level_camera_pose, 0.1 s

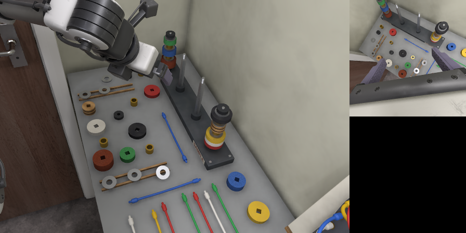R -37 411 502, 26 81 53, 90 0 -43, 110. Base. Camera 1555, 6 74 67, 100 -8 0
R491603375526581553590500457110 B500500500

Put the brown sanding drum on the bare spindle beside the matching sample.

R490605375523581554593499462076
